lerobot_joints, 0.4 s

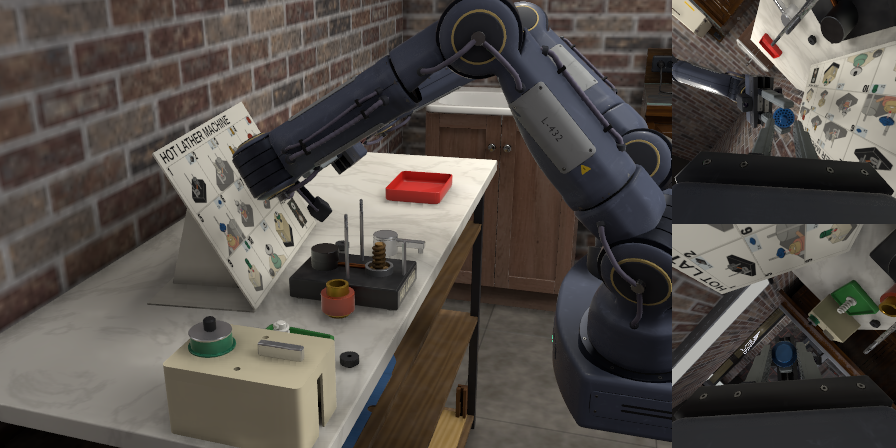R joints 17 46 32 85 54 43 14, 596 16 233, 26 95 -17, -64 4 -77, 34. L joints -15 41 -31 82 81 79 97, 587 58 243, 22 -95 -23, 74 31 -60, 26. Torso joints 511. Base. Camera 132 1123 555, 32 -88 -34, -94 -34 -3
{"right_j1.pos": 16.6, "right_j2.pos": 46.1, "right_j3.pos": 31.8, "right_j4.pos": 84.7, "right_j5.pos": 54.5, "right_j6.pos": 43.1, "right_j7.pos": 13.9, "right_grip.pos": 31, "left_j1.pos": -15.4, "left_j2.pos": 41.1, "left_j3.pos": -30.6, "left_j4.pos": 82.1, "left_j5.pos": 80.7, "left_j6.pos": 78.9, "left_j7.pos": 97.3, "left_grip.pos": 24, "t1.pos": 511.0, "forward.pos": 0.0, "left.pos": 0.0, "turn_left.pos": 0.0}

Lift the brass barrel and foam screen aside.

{"right_j1.pos": 16.6, "right_j2.pos": 46.1, "right_j3.pos": 31.8, "right_j4.pos": 84.7, "right_j5.pos": 54.5, "right_j6.pos": 43.1, "right_j7.pos": 13.9, "right_grip.pos": 27, "left_j1.pos": -16.8, "left_j2.pos": 42.3, "left_j3.pos": -29.5, "left_j4.pos": 81.9, "left_j5.pos": 81.8, "left_j6.pos": 76.5, "left_j7.pos": 97.2, "left_grip.pos": 24, "t1.pos": 511.0, "forward.pos": 0.1, "left.pos": 0.0, "turn_left.pos": 0.0}
